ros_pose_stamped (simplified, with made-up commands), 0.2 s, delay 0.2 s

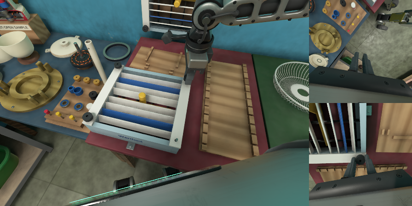R 403 -204 86, 0 0 -100, 96 -29 0, 26. L 340 349 277, 0 0 -100, -100 0 0, 13. Base. Head -13 57. Camera 108 -16 439, 52 -12 -84, -23 -97 0
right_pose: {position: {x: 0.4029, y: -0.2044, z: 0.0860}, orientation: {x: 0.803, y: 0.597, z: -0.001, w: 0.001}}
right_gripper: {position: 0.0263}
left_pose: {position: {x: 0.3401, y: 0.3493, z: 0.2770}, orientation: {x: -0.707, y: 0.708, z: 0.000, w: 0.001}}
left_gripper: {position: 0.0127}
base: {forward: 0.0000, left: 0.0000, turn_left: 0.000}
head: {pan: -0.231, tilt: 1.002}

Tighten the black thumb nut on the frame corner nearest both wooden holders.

right_pose: {position: {x: 0.4029, y: -0.2044, z: 0.0860}, orientation: {x: 0.826, y: 0.563, z: 0.000, w: 0.001}}
right_gripper: {position: 0.0000}
left_pose: {position: {x: 0.3402, y: 0.3492, z: 0.2772}, orientation: {x: -0.707, y: 0.708, z: 0.000, w: 0.001}}
base: {forward: 0.0000, left: -0.0001, turn_left: 0.000}
